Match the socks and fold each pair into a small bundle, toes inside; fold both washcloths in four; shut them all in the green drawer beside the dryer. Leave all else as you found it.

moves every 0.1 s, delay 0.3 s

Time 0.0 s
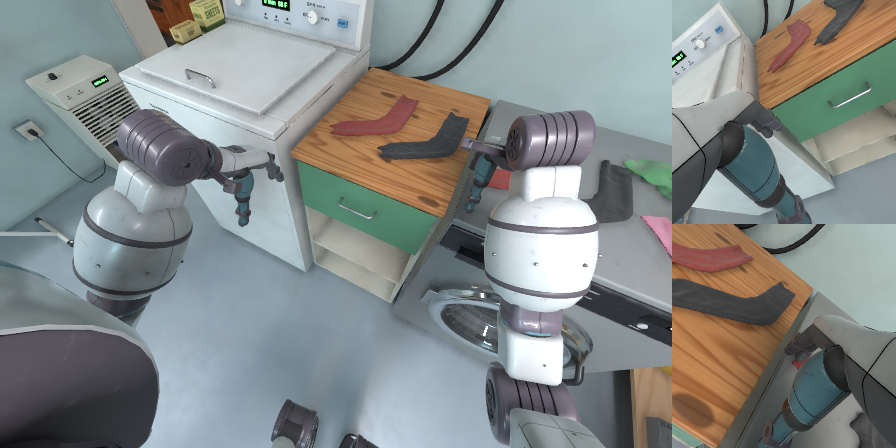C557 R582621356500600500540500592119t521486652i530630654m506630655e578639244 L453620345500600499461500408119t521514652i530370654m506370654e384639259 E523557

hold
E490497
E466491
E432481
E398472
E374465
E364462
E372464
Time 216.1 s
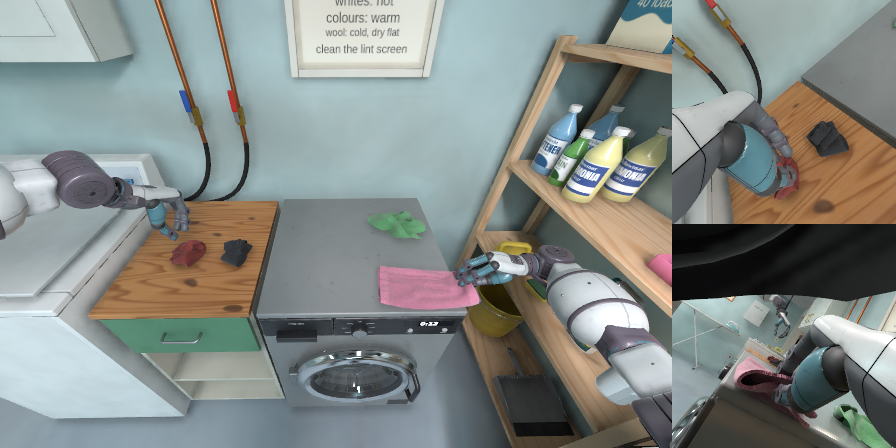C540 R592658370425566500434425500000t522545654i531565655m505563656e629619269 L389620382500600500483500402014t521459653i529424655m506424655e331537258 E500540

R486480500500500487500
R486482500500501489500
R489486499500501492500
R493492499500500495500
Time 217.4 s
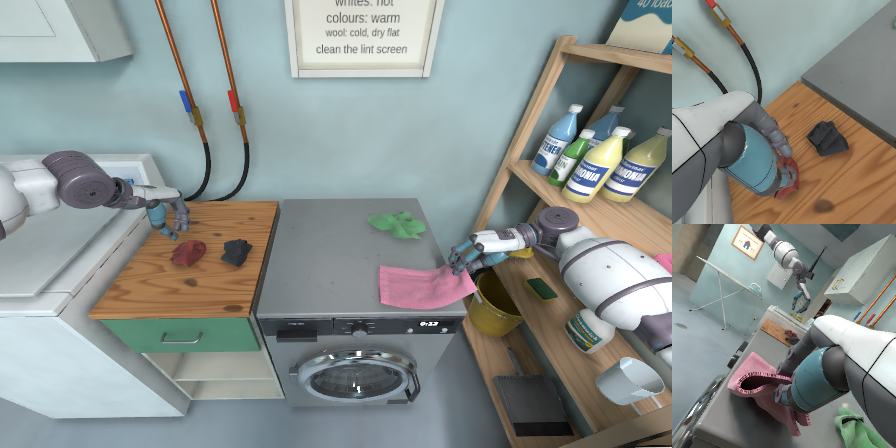C540 R584644370450587500413450500000t522545654i531565655m505563655e641608264 L389620382500600500483500402014t521459653i529424655m506424655e331537258 E500540

R487490500500500490500
R485490500500500488500
R483489500500500487500
R482491500500500486500e504486508
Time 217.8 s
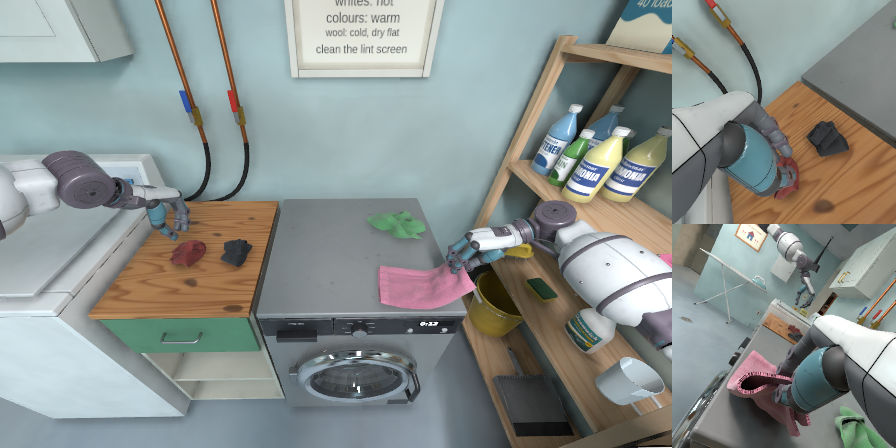C540 R581642370457590500410457500000t522545654i531565655m505563655e641607264 L389620382500600500483500402014t521459653i529424655m506424655e331537258 E500540

R481494499500500486500e502487510
R481497500500500486500e500490512
R480499500500500486500
R480500500500499486500
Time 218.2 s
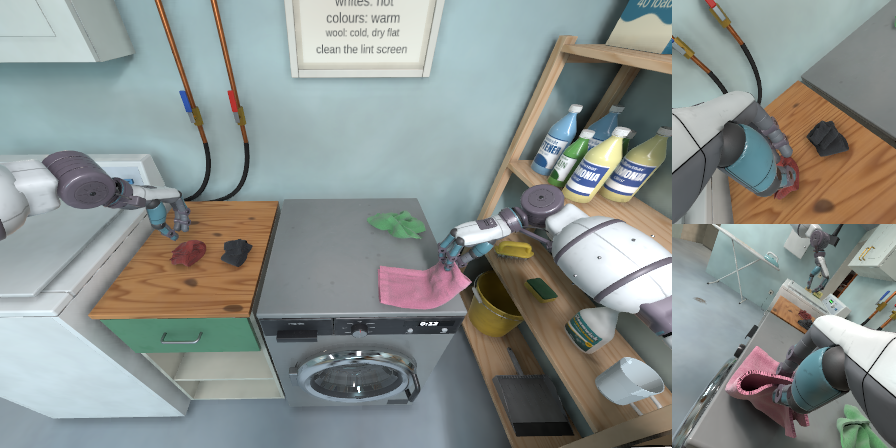C540 R575639370474597500403474501000t522545654i531565655m505563655e643602267 L389620382500600500483500402014t521459653i529424655m506424655e331537258 E500540

R480498500500499486500
R480499500500500486500
R479500499500500486500
R479500500500500487500
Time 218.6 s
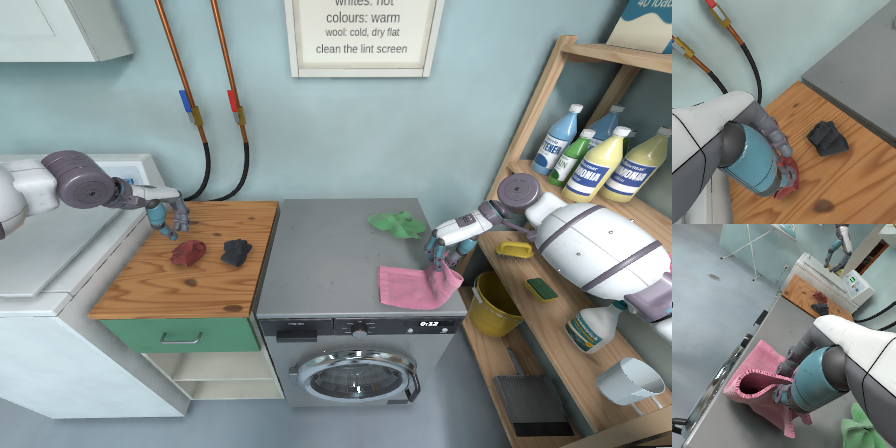C540 R568638370494600500400494500000t522545654i531565655m505563655e642599272 L389620382500600500483500402014t521459653i529424655m506424655e331537258 E500540

R479501500500500487500
R480504500500500486500
R480507500500499486500
R480510500500500486500
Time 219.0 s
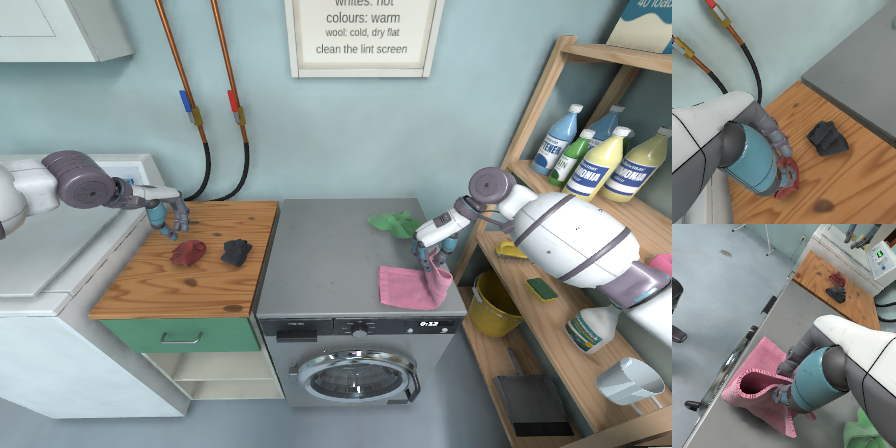C540 R561638370513599500401513500000t522545654i531565655m505562655e638597279 L389620382500600500483500402014t521459653i529424655m506424655e331537258 E500540

R479512500500500486500
R479514500500500486500
R480514501501499486500
R481515500500499486500
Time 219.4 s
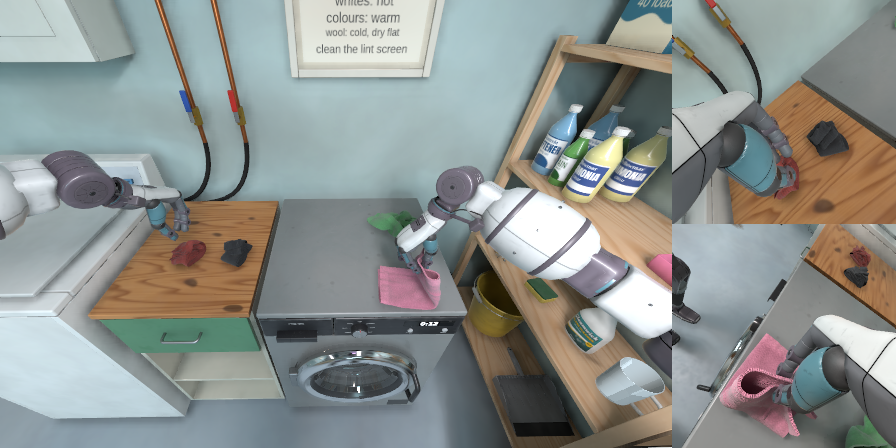C540 R554641370532595499405532501000t522545654i531565655m505562655e632598287 L389620382500600500483500402014t521459653i529424655m506424655e331537258 E500540

R482515500500500487500
R484514501500500488500
R486514500500500490500
R489511500500500492500
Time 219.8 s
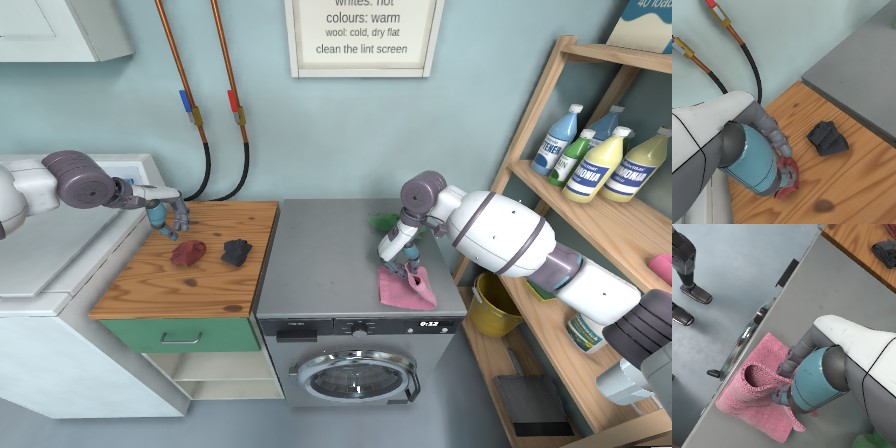C540 R547647370549587500413549500000t522545654i531564655m505562655e623599296 L389620382500600500483500402014t521459653i529424655m506424655e331537258 E500540

R492509500501500494500
hold
hold
hold
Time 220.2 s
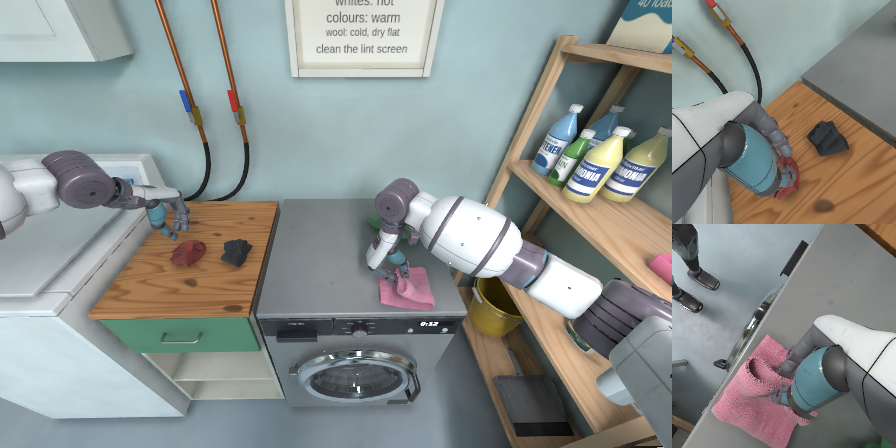C540 R542652370560580499420560500000t522545654i531564655m505562655e615601302 L389620382500600500483500402014t521459653i529424655m506424655e331537258 E500540

hold
hold
R497502500499500498500
R495503500499501495500
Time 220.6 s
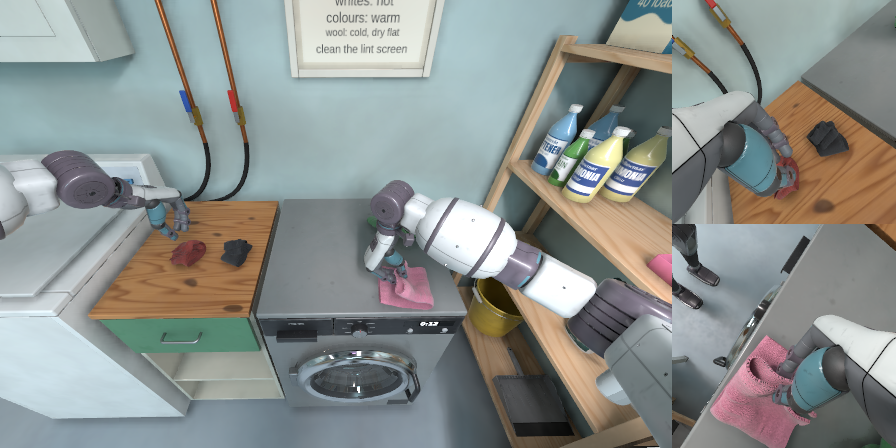C540 R541652370562579500421562501000t522545654i531564655m505562655e613601303 L389620382500600500483500402014t521459653i529424655m506424655e331537258 E500540

R491505501500501492500i498483492
R490507502500502490500
R488509501500502489500
R489510501500502488500
R489511501500502488500e476497514
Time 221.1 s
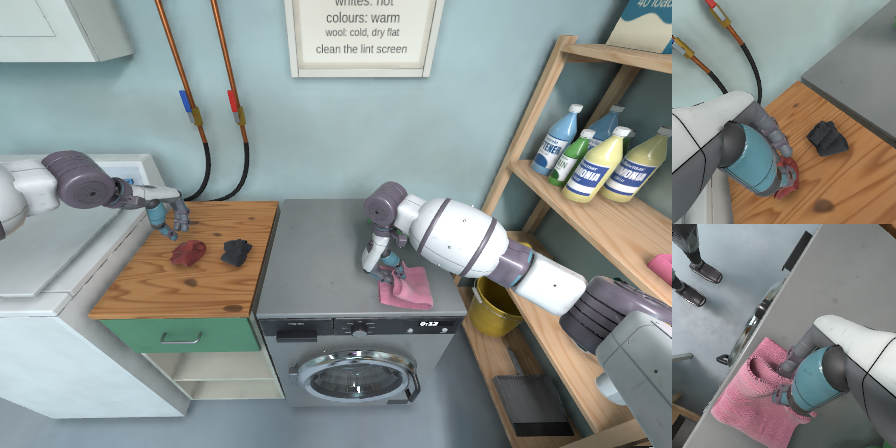C540 R540653370566575499425566501000t522545654i531564655m505562655e610601305 L389620382500600500483500402014t521459653i529424655m506424655e331537258 E500540

R489512501500503489500e478492516
R491510502500502491500e482490515
R493509501499501494500e487492511
R497504501500501497500
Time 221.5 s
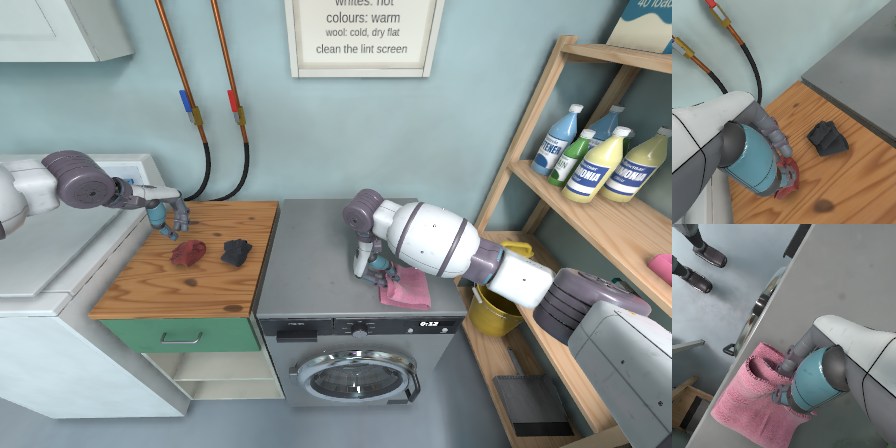C540 R536657370577564496436577503000t523545654i532564655m505562655e601602310 L389620382500600500483500402014t521459653i529424655m506424655e331537258 E500540

hold
R500501499500500500500
R500501499
hold
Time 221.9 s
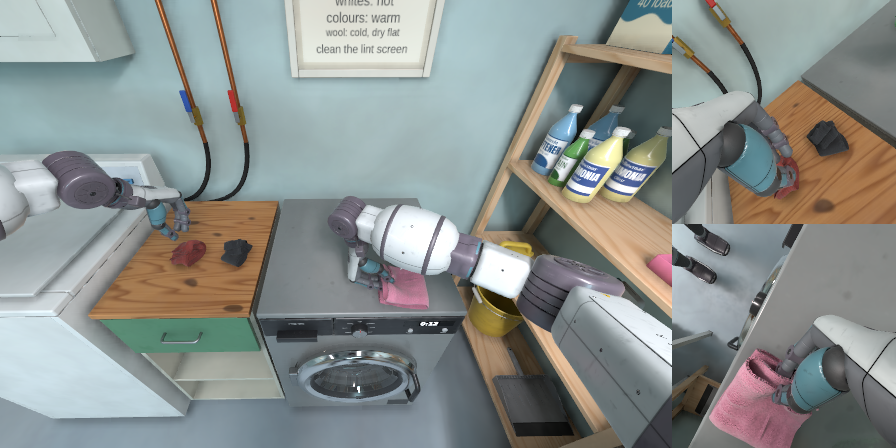C541 R533660371583556494444583504000t523545654i532564654m505562654e595598315 L390620382500600500483500402014t521459653i529424655m506424655e331537258 E500540

Rt502532487
R500500500t501525491i497489495m502495497
R500499500t500510496i497500498m501505499
R500498500t499498498i498510500m501512500
R500498500t499495499i499510500m500513500
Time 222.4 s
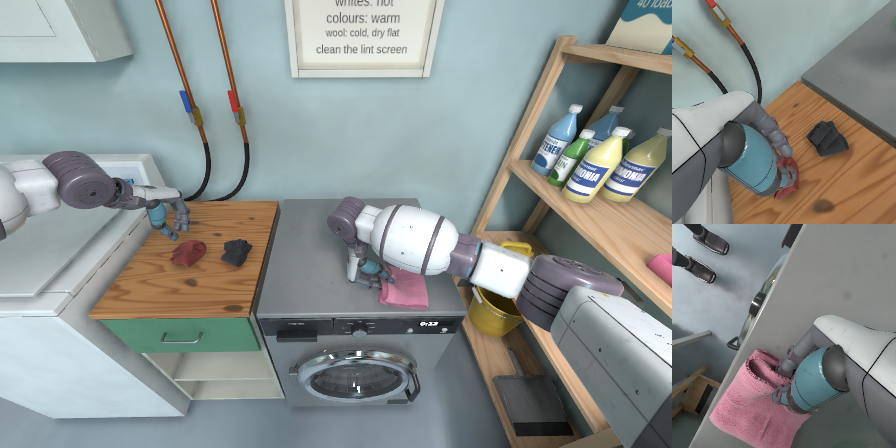C540 R533660371583556494444583504000t523545654i532564654m505562654e595599315 L389620382500600500483500402014t521459653i529424655m506424655e331537258 E500540

R499498500t499494500i499509500m500513501e501496502
Ri499506500m500512502e501492504
R495499500500500501500t500499500m500512503e499490506
R490500500500500502500m500512503e496491506
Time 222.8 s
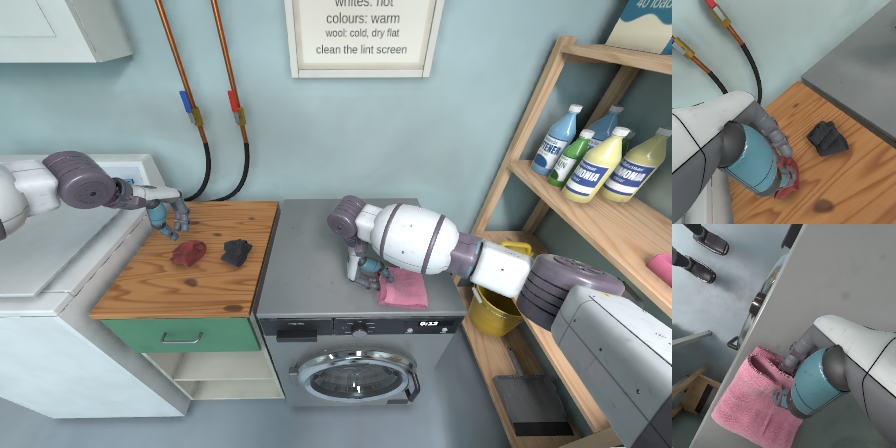C540 R533659371583556494444583504008t522543653i530574654m506568652e595598315 L389620382500600500483500402014t521459653i529424655m506424655e331537258 E500540

R486500500m500511504e493496505
R486500500499500502500m499510503e492500504
R486498500499500504500i500499500m499510503e496501502
R486496501500500507500i501498500m499509503
